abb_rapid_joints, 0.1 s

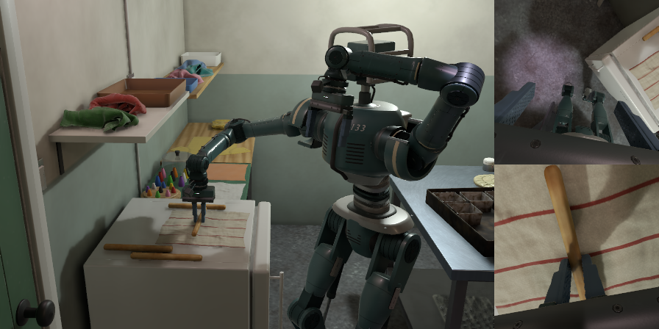R joints 59 65 -71 97 76 -81 -18, 445 -363 34, 1 1 -100, 75 -66 0, 17. L joints 154 38 -111 109 -46 92 -116, 344 142 432, 17 0 -99, 0 -100 0, 110. Torso joints 436. Base. Camera 1245 1020 773, -56 -76 -32, -81 59 0
T_ROB_R: MoveAbsJ [58.6,64.9,-71.2,97.5,76.0,-81.2,-17.6], vmax, fine, tool0;
T_ROB_R: g_MoveTo 16.6;
T_ROB_L: MoveAbsJ [153.9,37.7,-110.8,108.6,-46.4,92.1,-116.2], vmax, fine, tool0;
T_ROB_L: g_MoveTo 110.0;
Set_torso [436.0];
Set_base [0.0,0.0,0.0];

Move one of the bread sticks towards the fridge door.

T_ROB_R: MoveAbsJ [58.2,64.5,-71.9,96.8,75.5,-80.1,-17.7], vmax, fine, tool0;
T_ROB_R: g_MoveTo 14.7;
